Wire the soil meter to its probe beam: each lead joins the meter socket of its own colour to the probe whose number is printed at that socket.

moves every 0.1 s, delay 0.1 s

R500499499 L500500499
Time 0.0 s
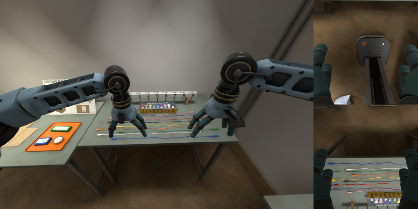C536 R550573320500600500400500496112t519434631i519566631m481566631r481434631e612526276 L473583326500600500600500504112t519566631i519434631m481434631r481566631e406540291

B502500500
B509499500
R499500499 B518498500
B527497500
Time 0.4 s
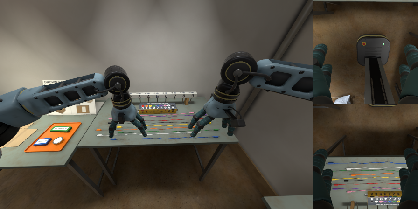C536 R550572321500600500400500496112t519434631i519566631m481566631r481434631e612526277 L473583327500600500600500504112t519566631i519434631m481434631r481566631e406540292

L500501503 B535496500
B543494500
B548494500
B552494499
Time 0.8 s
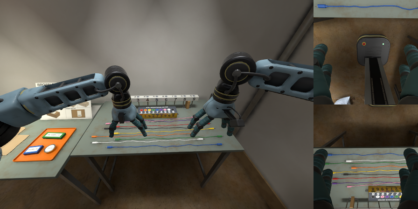C536 R550573320500600500400500496112t519434631i519566631m481566631r481434631e612526274 L473583327500600500600500504112t519566631i519434631m481434631r481566631e406540289

B554494499
L499499498 B555493500
B555493500
B553494500
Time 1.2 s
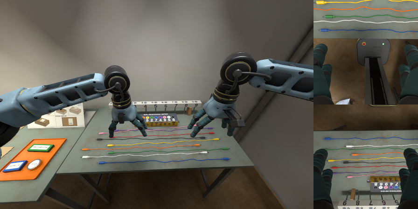C536 R550573320500600500400500496112t519434631i519566631m481566631r481434631e612526273 L473583326500600500600500504112t519566631i519434631m481434631r481566631e406540288

B549494500
B543495500
B537496500
B529497499
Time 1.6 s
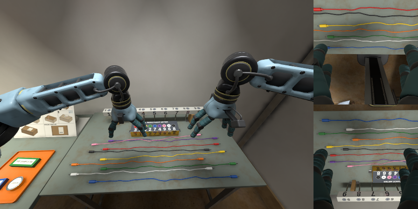C536 R550573319500600500400500496112t519434631i519566631m481566631r481434631e612526273 L473583326500600500600500504112t519566631i519434631m481434631r481566631e406540288

B521497500
B511498500
hold
hold
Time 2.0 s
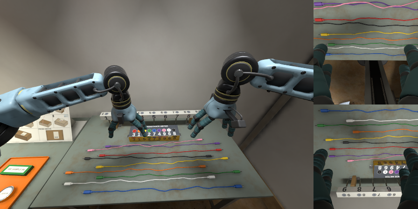C536 R550573319500600500400500496112t519434631i519566631m481566631r481434631e612526275 L473583325500600500600500504112t519566631i519434631m481434631r481566631e406540290

hold
hold
hold
hold
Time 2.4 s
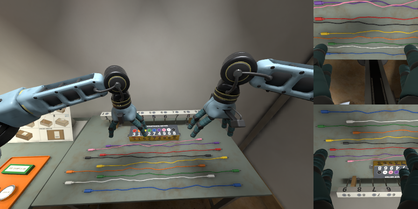C536 R550573320500600500400500496112t519434631i519566631m481566631r481434631e612526277 L473583326500600500600500504112t519566631i519434631m481434631r481566631e406540291

hold
R500499498
hold
hold
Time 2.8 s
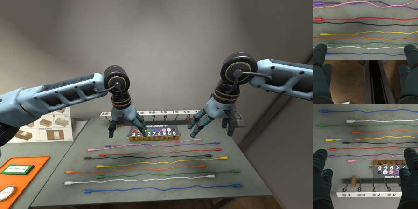C536 R550573320500600500400500496112t519434631i519566631m481566631r481434631e612526276 L473583326500600500600500504112t519566631i519434631m481434631r481566631e406540291

hold
hold
hold
hold
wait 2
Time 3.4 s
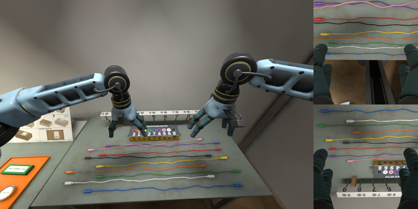C536 R550573320500600500400500496112t519434631i519566631m481566631r481434631e612526276 L473583326500600500600500504112t519566631i519434631m481434631r481566631e406540291

hold
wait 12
R511501501500487500500t500511500i500490500m500490500r500510500 L490501499500513500500t500489500i500511500m500511500r500489500
R523502505500473500500t500505501i500493502m500493502r500507502 L479504499500526500500t500495502i500507503m500507503r500492503
R536504509500460500500t500516504i500474505m500474505r500526505 L465506499500539500500t500483504i500526505m500526505r500474505
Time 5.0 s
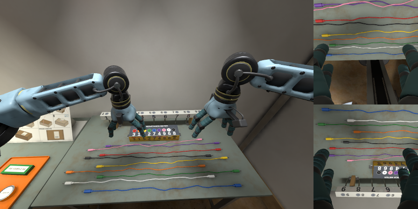C536 R553573321500600500401500483102t519441632i519560632m481560632r481440632e614528275 L470583326500600500600500492103t519559632i519440632m481440632r481560632e404541290

R544505512501454500500t500503499i500497499m500497499r500503499 L457508498500545500500t500497499i500503499m500503499r500497499
R548505514501450500500t500500499i500502498m500502498r500498498 L451508497500548500500t500501498i500497497m500497497r500502497
R549505515501449499500t500497497i500507496m500507496r500493496 L450508496500549500500t500504497i500492496m500492496r500507496
R544505514500452499500t500499499i500502499m500502499r500498499e509512490 L455508495500546500500t500499499i500499498m500499498r500502498
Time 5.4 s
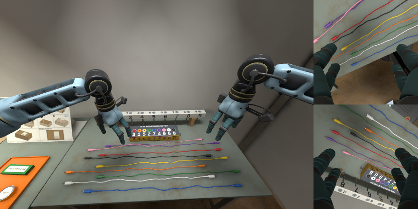C536 R569575326499600500426499433096t519444632i519556632m481556632r481444632e620535271 L455586326500600500581500442097t519557632i519444632m481444632r481555632e394546282

R536505512500458499500t500517501i500475501m500475501r500525501 L462506495500541500500t500486502i500521502m500521502r500479502
R524503508500472499500t500502500i500498500m500498500r500502500 L476504496500527501500t500498500i500502500m500502500r500499500
Rt500511500i500483500m500483500r500517500 L488502498500514501500t500489501i500517501m500517501r500482501
R504500501501495499500t500493499i500510498m500510498r500490498 Lt500505498i500492498m500492498r500508498
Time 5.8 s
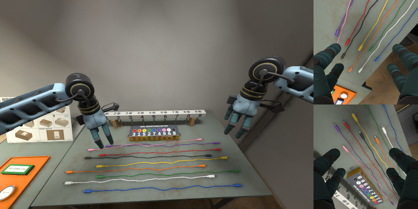C536 R578576329499600499456499410078t519451632i519545633m481545633r481455633e622538269 L445588325500600500555500416080t519549632i519453633m481453633r481547633e388548276

L499500499
hold
Ri500506499m500506499r500494499 Lt500503500r500506499
hold
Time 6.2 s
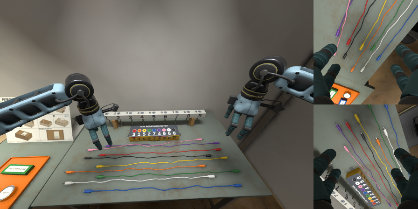C536 R578576330500600500457500410090t519446631i519553631m481553631r481447631e622538268 L445588324500600500554500416091t519554631i519447631m481447631r481553631e388548276

hold
R499499498 L500499498
hold
hold
R500499498
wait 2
R503503501500490500500t500510499i500489498m500489498r500511498 L498503498500502500500t500490498i500511497m500511497r500489497
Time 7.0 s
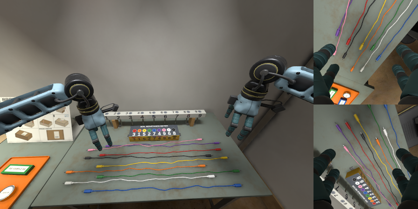C536 R578576329500600500457500410091t519446631i519554631m481554631r481446631e622538268 L445588324500600500554500416091t519554631i519446631m481446631r481554631e388548275

R505508502500479500500t500511497i500488496m500488496r500512496 L497507498500503499500t500489497i500512495m500512495r500488496
R508513504500469500500t500511493i500488492m500488492r500512492 L496511497500504499500t500488493i500513491m500513491r500487492
R510517504500465499500t500517483i500482483m500482483r500518483 L495514497500505499500t500482483i500518483m500518483r500482483
R511519505500462499500t500515484i500485484m500485484r500515484 L494516497501505500500t500485484i500515485m500515485r500485484
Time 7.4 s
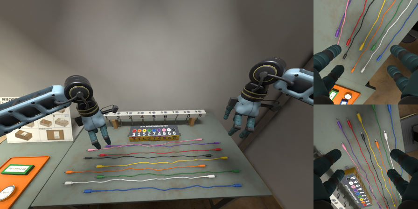C536 R580579330500600500480500402066t519459627i519541626m481541626r481459626e622540268 L444590324501600500551499414065t519541626i519459625m481459625r481541626e387549274

R511521505500460499500t500512487i500488487m500488487r500512487 L493518497501505500500t500489487i500512488m500512488r500488487
R511523506501457500500t500508492i500492491m500492491r500508491 L492520496501506500500t500492492i500508492m500508492r500492491
R511525506501455500500t500508496i500492495m500492495r500508495e502506498 L492521496500506499500t500492496i500508495m500508495r500492495e494504492
R511527506501453499500t500509497i500491497m500491497r500509497 L491522496500506499500t500490498i500509498m500509498r500491498
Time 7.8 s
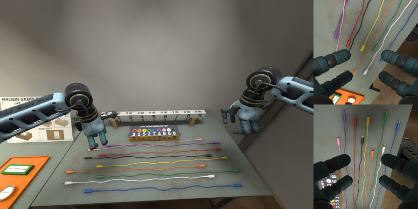C536 R584587333500600500528500404035t519475610i519526611m481526611r481474611e623543268 L442597323501600501545500411034t519525610i519475611m481475611r481526610e385552271

R511528506501452499500t500501498i500497498m500497498r500503498 L491523496500506499500t500499498i500502498m500502498r500497498
R511530505501451499500t500507495i500488493m500488493r500512493 L490525496500507500500t500493495i500511493m500511493r500488493
R510530504501450500500t500502499i500497498m500497498r500503498 L490525496501507500500t500498499i500503498m500503498r500497498
R509531503501449500500t500509496i500489493m500489493r500511493 L491526496501507499500t500491497i500512494m500512494r500489494
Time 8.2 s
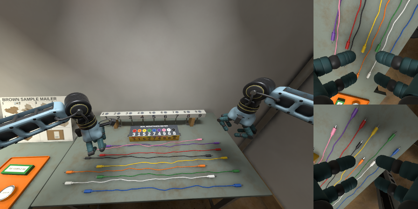C536 R588597335501600500575500434019t519482607i519517606m481517606r481483606e624546267 L439605322502600500538500408019t519518607i519483607m481483607r481516606e383554268

R508532502501448500500t500501502i500501503m500501503r500499503 L491526495501507499500t500499502i500500503m500500503r500501503
R507533501502448500500t500503499i500495499m500495499r500505499 L491527495500507499500t500497499i500505499m500505499r500494499
R506533500502448500500t500498503i500504505m500504505r500496505e501504498 L492527496500507499500t500503503i500496504m500496504r500504504
R505533499502449500500i500503503m500503503r500497503e501505499 L492528497500507500500r500503503
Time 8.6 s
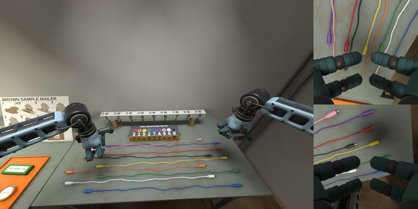C536 R590607336500600501598500481012t519485607i519513606m481513606r481487606e625548267 L436613321503600501531500405010t519514607i519487606m481487606r481513606e382556265

R504532498501449500500e500505501 L493527496500506500500
R502533496501450500500e500507501 L494526497501506500500
R501532495501450500500 L495526497501506499500
R500531494501452500500 L496525497501507499500
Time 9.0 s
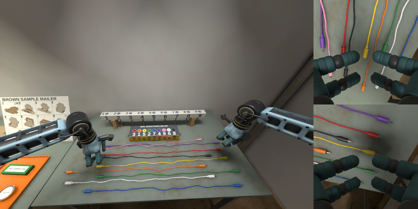C536 R592619336499600502588500547016t519484609i519516609m481516609r481484609e625550266 L434624320503600500523500403015t519516609i519484609m481484609r481515609e381559263

R499530494501453501500 L497524497500507499500
R498528493501455501500 L499523498500506499500
R497527493500456501500 L500522498500506500500
R497524493500459500500 L500519498501505500500
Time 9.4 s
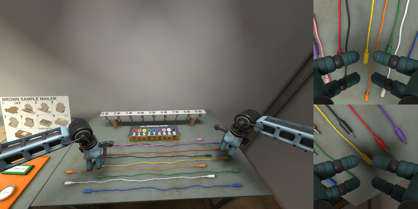C536 R592629334497600502556500583016t519484609i519516609m481516609r481484609e625552267 L433631320504600500516499401016t519516609i519484609m481484609r481516609e381561263

R497522493500461500500 L500517498501505500500
R498518493501464500500 L500515498501505499500
R499515493501468501500e498501502 L500512498500504499500
R500510495500478501500 L500508498
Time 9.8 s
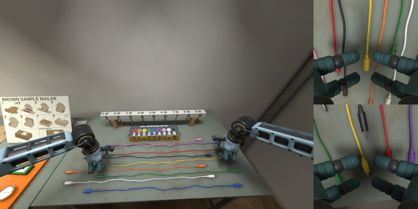C536 R591637332496600500512500599016t519484609i519516609m481516609r481484609e624554268 L433637319504600500510500400016t519516609i519484609m481484609r481516609e381563264

L500503499500501500500
R500501499500496500500
hold
hold
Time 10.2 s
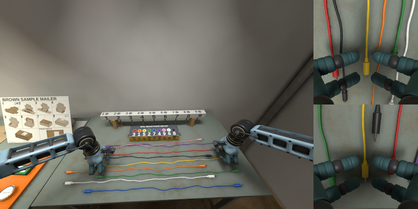C536 R591640331496600499493500600016t519484609i519516609m481516609r481484609e624554268 L433640319505600500508500400016t519516609i519484609m481484609r481516609e382563264

R499507498 L499507499
R499516497 L498515498
R499521497 L498521498
R499521498 L498522498
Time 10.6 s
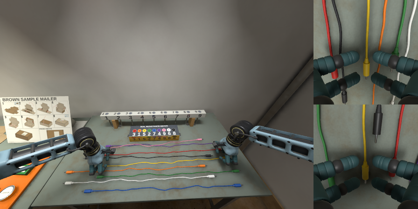C536 R590643331496600500492500600016t519484609i519516609m481516609r481484609e624555270 L433643319505600500508500400016t519516609i519484609m481484609r481516609e382565265

R499518499e497508505 L499519499
R499516499 L500516498e503503505
R500510499 L500510499
hold
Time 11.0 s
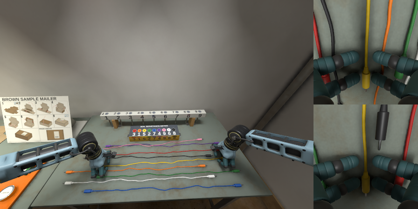C536 R590648331496600500492500600016t519484609i519516609m481516608r481484608e623557271 L433648319504600500508500400016t519516609i519484609m481485608r481515608e383565266

Lm500499502
Rt500505500i500495500m500496501r500503501 Lt500495500i500505500m500503502r500497502
R500504499
Rt500505500 Lm500503502r500497502
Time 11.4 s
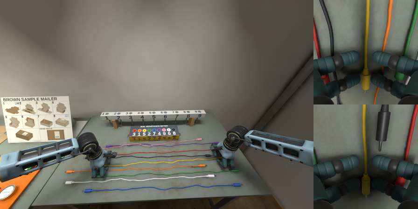C536 R590649332496600500492500600014t519485609i519515609m481515608r481485607e623557272 L433649320504600501508500400014t519515609i519485609m481485607r481515607e383566267

Rt500505501i500496501m500497502r500503502 Lt500496501i500504501m500498502r500502502
Rt500504501i500496501m500502502r500498502 Lt500496501i500504501
Rt500505501i500495501 Lt500495501i500505501
Rt500505500i500495500 Lt500495500i500505500
